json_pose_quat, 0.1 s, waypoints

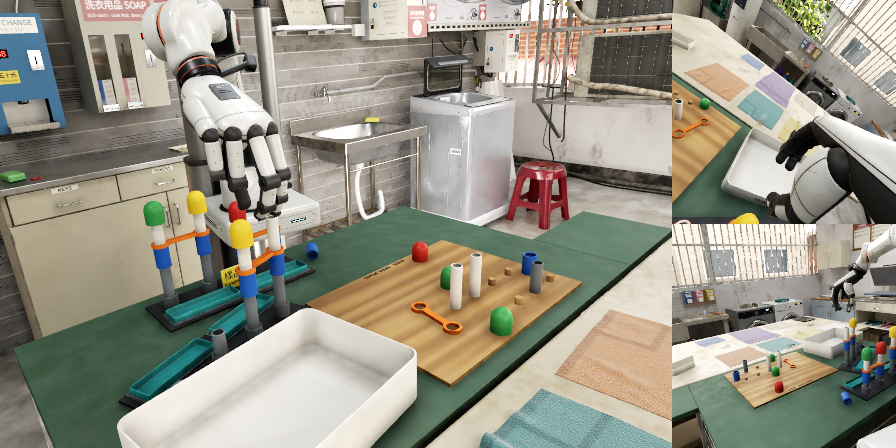R 738 -214 1103, 3 0 -100, 98 17 3, 48, tips 21 31 176, 34 101 178, 9 101 178, -14 57 93, -30 55 84. Base. Camera 1417 -451 1317, -82 46 -34, 50 86 -6
{"arm": {"position": [0.738, -0.214, 1.103], "rotation": [0.012, 0.642, 0.766, 0.010], "gripper": 0.048, "thumb": [0.021, 0.031, 0.176], "index": [0.034, 0.101, 0.178], "middle": [0.009, 0.101, 0.178], "ring": [-0.014, 0.057, 0.093], "little": [-0.030, 0.055, 0.084]}, "base": [0.000, 0.000, 0.000]}

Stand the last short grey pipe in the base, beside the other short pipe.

{"arm": {"position": [0.752, -0.141, 1.123], "rotation": [0.006, 0.645, 0.764, 0.009], "gripper": 0.049, "little": [-0.030, 0.056, 0.084]}}
